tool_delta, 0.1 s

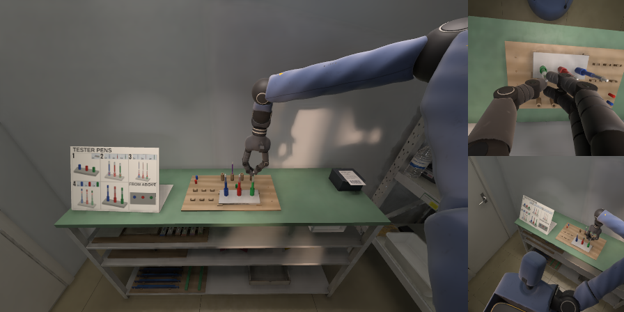R 90 473 625, -8 99 -11, -100 -8 0, 0, tips 0 -9 176, 15 9 178, -15 5 176. Head -13 32. Camera 1501, 0 53 85, 100 0 0

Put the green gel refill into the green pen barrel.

R499499504500500500500t500505497i500493497m500499500
